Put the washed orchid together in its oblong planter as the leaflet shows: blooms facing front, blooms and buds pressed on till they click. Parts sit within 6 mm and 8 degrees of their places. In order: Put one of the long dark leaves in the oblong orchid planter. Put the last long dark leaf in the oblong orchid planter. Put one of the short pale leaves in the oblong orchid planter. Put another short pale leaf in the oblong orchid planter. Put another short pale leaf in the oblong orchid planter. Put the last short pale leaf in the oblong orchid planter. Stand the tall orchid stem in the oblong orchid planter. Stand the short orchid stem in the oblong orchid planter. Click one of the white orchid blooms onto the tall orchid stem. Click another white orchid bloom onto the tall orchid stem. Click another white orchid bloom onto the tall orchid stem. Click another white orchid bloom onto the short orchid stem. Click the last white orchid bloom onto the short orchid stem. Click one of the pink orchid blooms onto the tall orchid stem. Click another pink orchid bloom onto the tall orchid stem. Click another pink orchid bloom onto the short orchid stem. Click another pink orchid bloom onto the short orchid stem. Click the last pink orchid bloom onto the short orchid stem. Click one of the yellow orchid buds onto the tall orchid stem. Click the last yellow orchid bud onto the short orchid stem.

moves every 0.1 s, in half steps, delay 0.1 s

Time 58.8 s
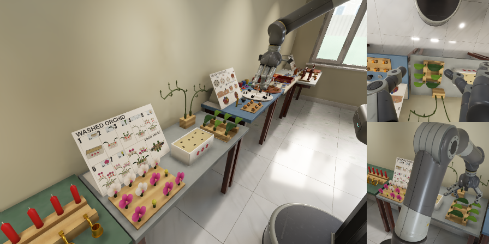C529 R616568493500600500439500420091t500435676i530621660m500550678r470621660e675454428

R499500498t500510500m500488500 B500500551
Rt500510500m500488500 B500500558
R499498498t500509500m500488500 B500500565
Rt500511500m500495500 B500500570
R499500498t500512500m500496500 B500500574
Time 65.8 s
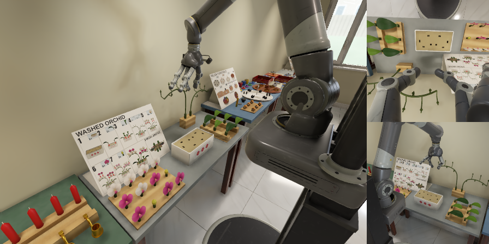C529 R511568475500600500434500424034t500470676i530625657m500527678r470625657e567454406

R500508500e500508500
R500524500e500524500
R500540500e500538500
R500548500e498544501
R500552500e498544504
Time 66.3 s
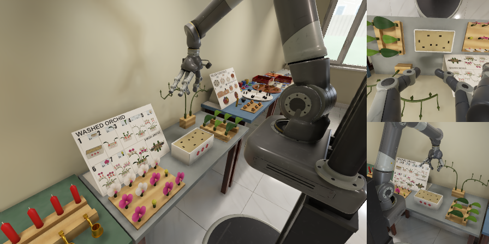C529 R511575475500600500435500424034t500470676i530625657m500527678r470625657e566459406

R500546500e499542503
R503538501e502540499
R502528499e504538495
R500514500e502524496
hold
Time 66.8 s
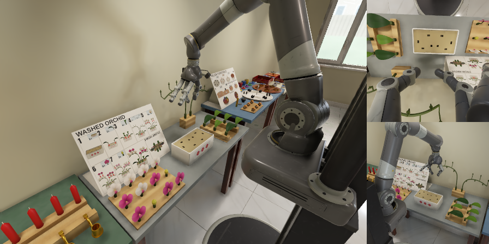C529 R512586475500600500435500424034t500470676i530625657m500527678r470625657e566471406

hold
hold
hold
R513512502501510502500
R531526505500522504500
R558544511502538508500
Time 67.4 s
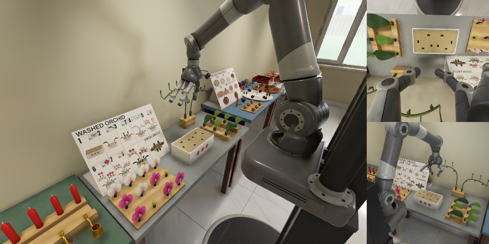C529 R512587475500600500432500426034t500470676i530625657m500527678r470625657e567471406

R579562515505552511500
R592572516507560515500
R597576516508564514500
R598578518512566512500
R597578516513566511500
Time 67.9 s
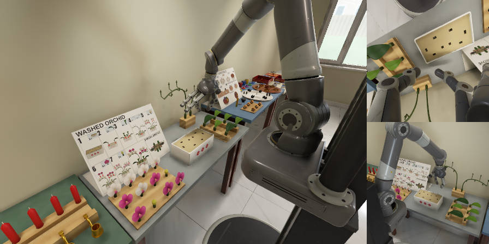C529 R534604479491599507406494468034t500470676i530625657m500527678r470625657e572470407

R598578515512564509500
R597578516514564508500
R590578517516564504500
R583574517515562502500
R567564513514552501500
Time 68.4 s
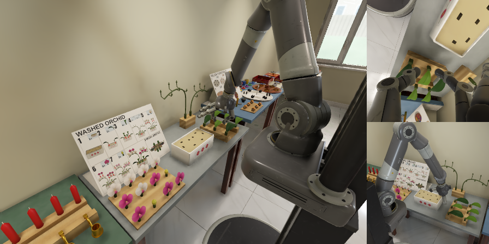C529 R560625484493597525405486528034t500470676i530625657m500527678r470625657e573474416

R548552510511542498500
R529534508508528498500
R513520506506516499500
R507510503504508500500
hold
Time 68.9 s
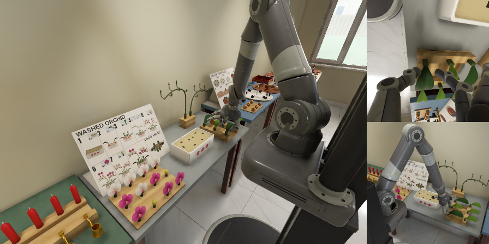C529 R572638487504594534420482558034t500470676i530625657m500527678r470625657e569481426

hold
hold
hold
R500510500t500506500m500495500
R499522503
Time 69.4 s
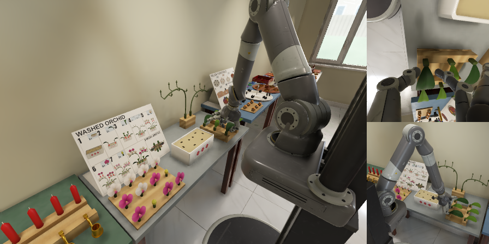C529 R572638488504594535421482558034t500470676i530625657m500527678r470625657e569481426

R500530504t500506500m500495500
R501532502497498499500t500506500m500495500
R500526500t500506500m500495500
R500518500500500500500t500506500m500495500
Rt500506500m500495500
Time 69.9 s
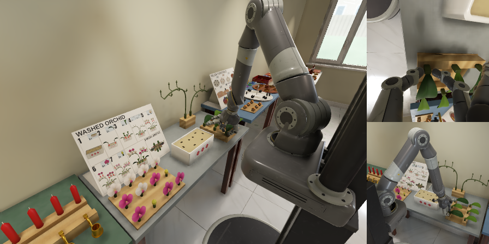C529 R572646488504594533420483558017t500479676i530625657m500520678r470625657e569487433

R499502498t500502499m500498499
Rt500512495i500496503m500482492r500496503
Rt500523489i500493506m500466482r500493506
Rt500530484i500493506m500456474r500493506
Ri500492506r500492506
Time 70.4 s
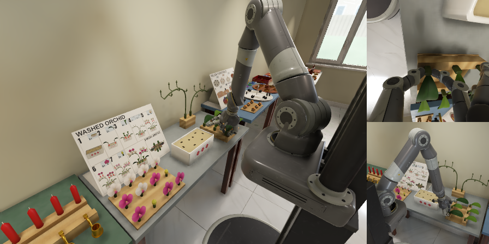C529 R572647488504594533420483558012t500482676i530620661m500517677r470620661e569487434

R500496500i500492506r500492506
R500484500t500529485i500492506r500492506
R498468501i500492505r500492505
R498456501i500492505r500492505
R497452499i500492505r500492505
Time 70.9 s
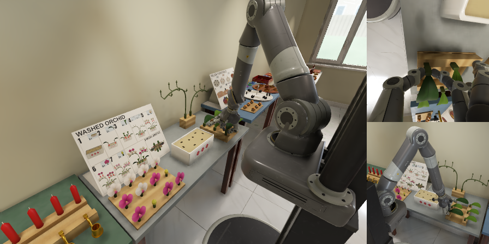C529 R572642488504594533420483558011t500482675i530608669m500517677r470608669e569485431

R489460497i500492505r500492505
R480470494i500492504r500492504
R466472490501500497500
R453470484
R446468481501502497500i500497501r500497501
